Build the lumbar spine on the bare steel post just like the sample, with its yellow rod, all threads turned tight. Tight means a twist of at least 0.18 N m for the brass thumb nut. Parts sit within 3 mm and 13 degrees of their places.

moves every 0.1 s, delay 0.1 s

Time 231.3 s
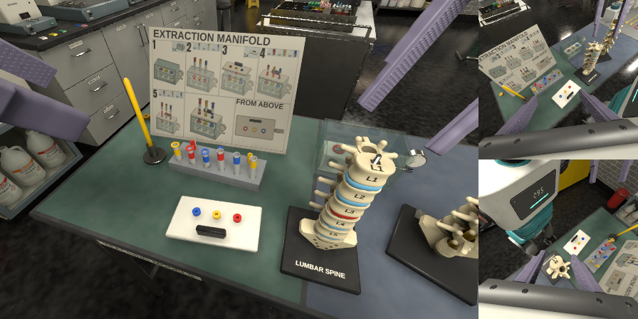C546 R538534292452585478458500591065e617498252 L459528294546579541566500425106e367516249 E505546

R498498498499518506500
R499495498499518506500e514507477
R500492498499518505500
R500489498500518505500
R502489498500518506500
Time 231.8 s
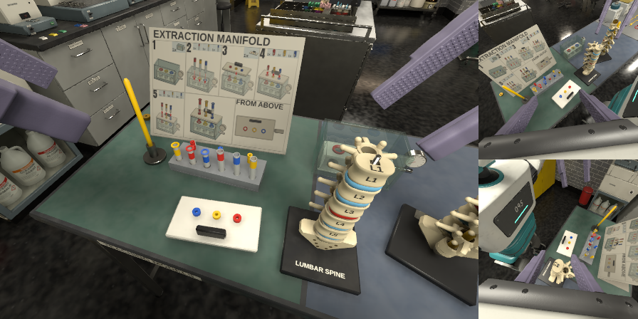C546 R537532291438579498495499600065e625502241 L459528294546579541566500425106e367516249 E505546

R503491498500518506500
R503494499500517506500
R503496500501515506500e510519485
R502498500501513505500e509520490
R502499500501509503500
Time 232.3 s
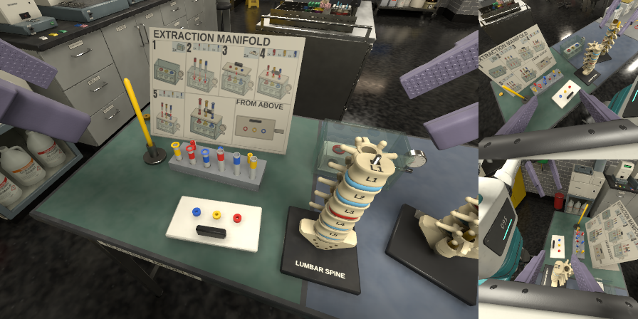C546 R539528290432571519527499596065e631511230 L459528294546579541566500425106e367516249 E505546

R501499500501506502500
hold
hold
hold
B500500498
B500500493
